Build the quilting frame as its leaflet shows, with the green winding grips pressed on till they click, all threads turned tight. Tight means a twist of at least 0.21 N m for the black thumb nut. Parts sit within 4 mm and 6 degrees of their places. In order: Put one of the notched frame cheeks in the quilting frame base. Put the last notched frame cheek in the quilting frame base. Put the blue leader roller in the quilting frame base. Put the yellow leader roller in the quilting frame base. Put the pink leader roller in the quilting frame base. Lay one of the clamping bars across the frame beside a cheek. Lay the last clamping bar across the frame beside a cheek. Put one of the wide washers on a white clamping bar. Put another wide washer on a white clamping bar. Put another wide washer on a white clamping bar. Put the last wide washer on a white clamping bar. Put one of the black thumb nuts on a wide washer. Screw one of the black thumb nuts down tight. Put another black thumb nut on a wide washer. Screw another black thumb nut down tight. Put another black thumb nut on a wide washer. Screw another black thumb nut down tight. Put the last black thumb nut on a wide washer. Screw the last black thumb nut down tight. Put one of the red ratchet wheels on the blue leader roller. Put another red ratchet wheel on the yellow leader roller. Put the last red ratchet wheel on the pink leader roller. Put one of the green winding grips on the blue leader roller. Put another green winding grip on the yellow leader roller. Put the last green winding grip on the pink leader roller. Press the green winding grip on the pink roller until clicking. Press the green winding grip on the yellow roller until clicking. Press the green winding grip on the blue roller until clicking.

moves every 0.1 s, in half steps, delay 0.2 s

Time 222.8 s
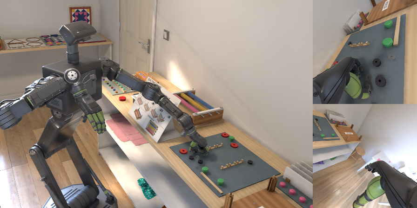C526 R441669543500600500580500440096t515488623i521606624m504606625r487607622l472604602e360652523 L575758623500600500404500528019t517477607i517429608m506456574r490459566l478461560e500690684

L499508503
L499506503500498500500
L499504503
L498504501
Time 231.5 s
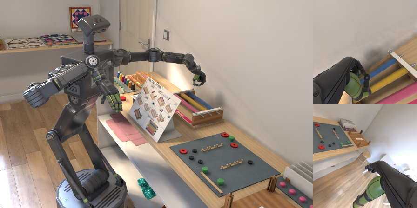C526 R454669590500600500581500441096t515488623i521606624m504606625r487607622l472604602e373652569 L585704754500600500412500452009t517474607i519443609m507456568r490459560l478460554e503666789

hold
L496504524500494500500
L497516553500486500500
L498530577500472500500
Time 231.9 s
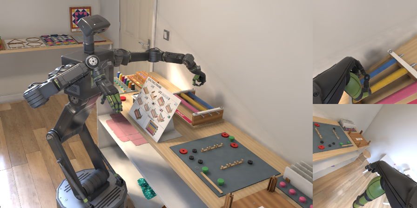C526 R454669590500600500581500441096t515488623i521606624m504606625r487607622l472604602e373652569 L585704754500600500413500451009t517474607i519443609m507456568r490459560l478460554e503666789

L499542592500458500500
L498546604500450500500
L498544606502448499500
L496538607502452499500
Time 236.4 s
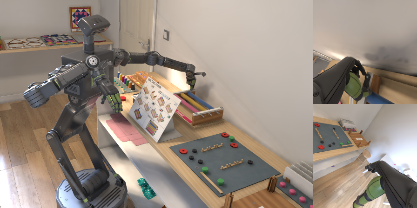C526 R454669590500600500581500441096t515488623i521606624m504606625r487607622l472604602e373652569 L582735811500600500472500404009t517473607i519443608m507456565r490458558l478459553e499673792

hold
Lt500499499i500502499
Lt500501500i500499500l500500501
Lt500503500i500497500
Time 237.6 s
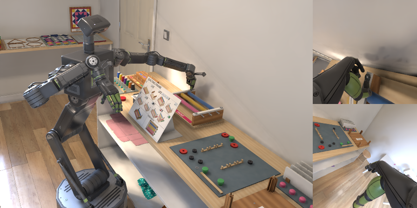C526 R454669590500600500581500441096t515488623i521606624m504606625r487607622l472604602e373652569 L582735811500600500472500404016t517475606i518432608m507456572r490460563l478460557e499673792

Lr500500502l500500501
hold
Lm499500501l501501501
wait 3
L498478496t500502500i500498500
L497460495
L496450479500504500500
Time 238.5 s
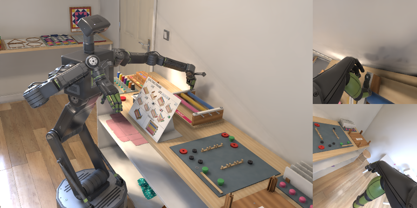C526 R454669590500600500581500441096t515488623i521606624m504606625r487607622l472604602e373652569 L582735811500600500472500404015t517475606i517432608m506457574r490460566l479460559e499673792

L492452457500512500500
L488464428500520500500
L486476406498528501500
L486484393498534501500
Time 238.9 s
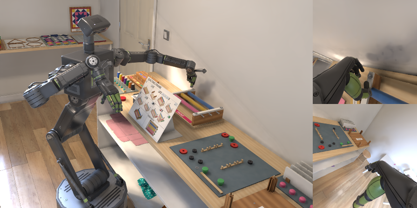C526 R454669590500600500581500441096t515488623i521606624m504606625r487607622l472604602e373652569 L582726804500600501466501406018t517476606i517430608m506457574r490460566l479460559e497669796

L488484392500540500500
L490482400500544500500
L491478411498544501500
L491482428498530501500
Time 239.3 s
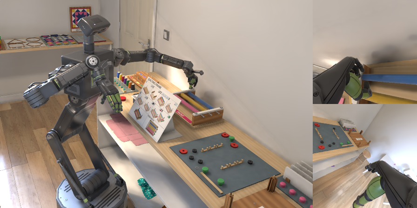C526 R454669590500600500581500441096t515488623i521606624m504606625r487607622l472604602e373652569 L580722781500600501442501419018t517476606i517430608m506457574r490460566l479460559e497669796

L493490450498514501500
L495494473
L497496490500502500500
hold
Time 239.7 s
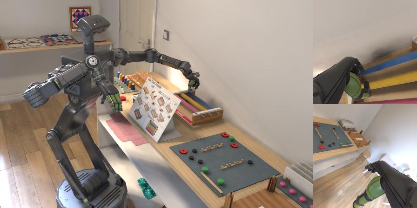C526 R454669590500600500581500441096t515488623i521606624m504606625r487607622l472604602e373652569 L578720768500600500428500431018t517476606i517430608m506457574r490460566l479460559e498669795

hold
hold
hold
B501498500
B506491500
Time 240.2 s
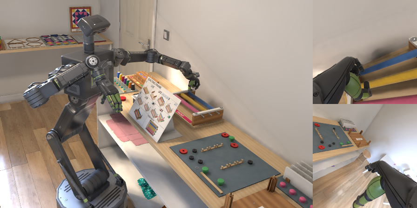C526 R454669590500600500581500441096t515488623i521606624m504606625r487607622l472604602e373652569 L578720767500600500427500431018t517476606i517430608m506457574r490460566l479460559e498669795

B513480500
B519469500
B524461500
B528454499
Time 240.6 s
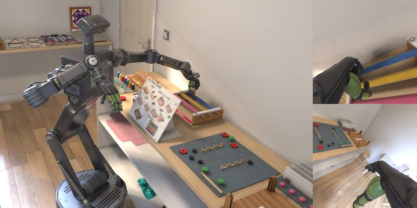C526 R454668585500600499581499441096t515488623i521606624m504606625r487607622l472604602e372652560 L578720762500600500428499431018t517476606i517430608m506457574r490460566l479460559e498669786

B532449499
B534446500
B534445500
B533446500
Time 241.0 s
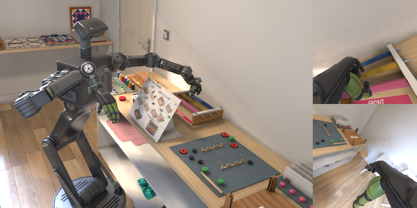C526 R453669558500600500580500440096t515488623i521606624m504606625r487607622l472604602e372652535 L579719735500600500427500431018t517476606i517430608m506457574r490460566l479460559e498669760

B532449500
B529454500
B524461499
B519470499
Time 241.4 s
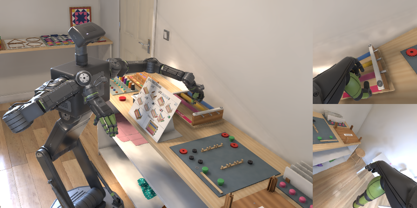C526 R454669534500600500580500441096t515488623i521606624m504606625r487607622l472604602e373652514 L579720711500600500427500431018t517476606i517430608m506457574r490460566l479460559e498669740

B513480500
B506490501
hold
hold
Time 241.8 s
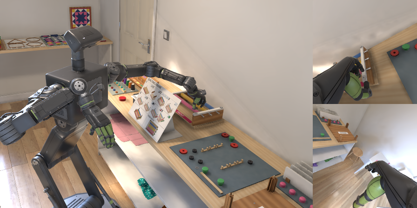C526 R454670517500600500580500440096t515488623i521606624m504606625r487607622l472604602e373652498 L579719694500600501427500431018t517476606i517430608m506457574r490460566l479460559e498669724

hold
hold
hold
hold
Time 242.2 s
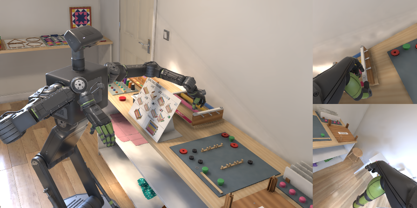C526 R454669519500600499580499441096t515488623i521606624m504606625r487607622l472604602e373652497 L579720696500600500427500431018t517476606i517430608m506457574r490460566l479460559e498669723

hold
hold
hold
L498498496
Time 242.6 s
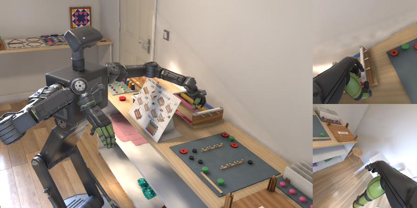C526 R454669517500600500580500441096t515488623i521606624m504606625r487607622l472604602e373652497 L579720694500600500427500431018t517476606i517430608m506457574r490460566l479460559e498669723

L497500472
L495502442
L493510411
L492516392
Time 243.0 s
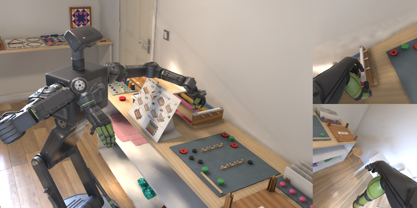C526 R454669518500600500580500441096t515488623i521606624m504606625r487607622l472604602e373652497 L579720691500600500427500431018t517476606i517430608m506457574r490460566l479460559e501671720

L490524382
L487528381
L483532383e534532416
L482534384e528528414
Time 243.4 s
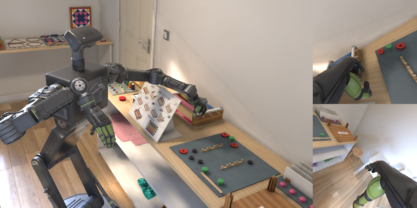C526 R454669518500600500580500441096t515488623i521606624m504606625r487607622l472604602e373652497 L578725667499600500427500431018t517476606i517430608m506457574r490460566l479460559e509679705

L484538385500502500500
L485540386500506500500
L485542386500516500500
L485544386499528498500
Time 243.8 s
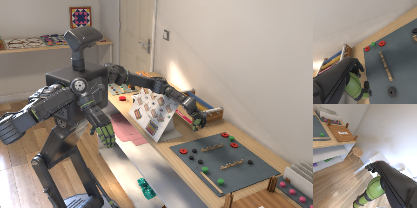C526 R454669518500600500580500441096t515488623i521606624m504606625r487607622l472604602e373652497 L575733642499600500427500432018t517476606i517430608m506457574r490460566l479460559e513686685

L484546389499538498500
L485548391497544499500e497514437
L487550395497548499500
L492552403497546499500
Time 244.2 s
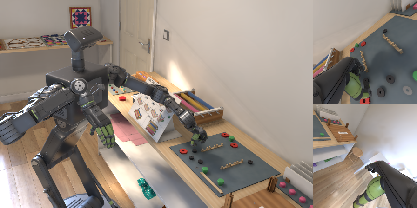C526 R454669517500600500580500441096t515488623i521606624m504606625r487607622l472604602e373652497 L572744617500600501413500450018t517476606i517430608m506457574r490460566l479460559e513691670

L494550429499530498500
L494540458499514498500
L496522484
L499506498
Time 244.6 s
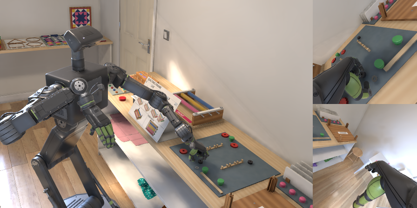C526 R454669517500600500580500441096t515488623i521606624m504606625r487607622l472604602e373652497 L571755598500600501403500475018t517476606i517430608m506457574r490460566l479460559e511694659

hold
hold
hold
hold
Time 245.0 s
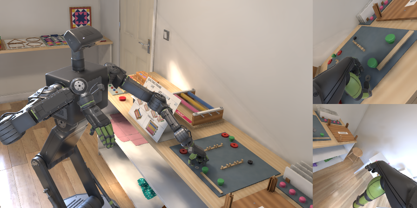C526 R454669517500600500580500441096t515488623i521606624m504606625r487607622l472604602e373652497 L570757597500600500403500476018t517476606i517430608m506457574r490460566l479460559e510695658

L500500504
L501500506
hold
hold
hold
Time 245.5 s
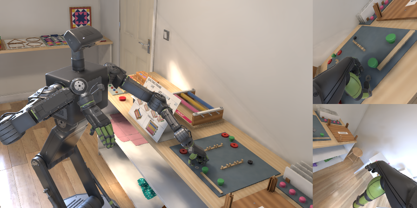C526 R454669517500600500580500441096t515488623i521606624m504606625r487607622l472604602e373652497 L571757597500600500403500476018t517476606i517430608m506457574r490460566l479460559e510695658

L501500502
L502504504
L500506504
L500506504498502501500
L500506504
L500508504
